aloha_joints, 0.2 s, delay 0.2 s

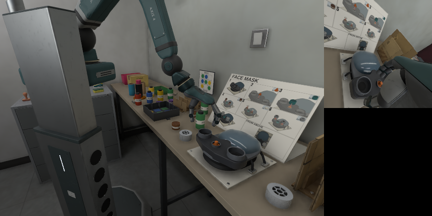R joints 89 44 118 -20 1, 81 -526 152, 1 -2 -100, 0 -100 2, 66, tips 15 8 124, 21 89 125, 4 89 125. Torso joints 781. Base. Camera -492 -613 420, 85 38 -36, 40 -92 -3
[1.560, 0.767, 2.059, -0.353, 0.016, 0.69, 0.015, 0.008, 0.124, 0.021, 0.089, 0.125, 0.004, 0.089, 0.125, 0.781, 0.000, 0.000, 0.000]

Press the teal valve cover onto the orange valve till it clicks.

[1.416, 0.704, 2.297, -0.538, 0.049, 0.57, 0.015, 0.012, 0.124, 0.021, 0.082, 0.125, 0.004, 0.082, 0.125, 0.781, 0.000, 0.000, 0.000]
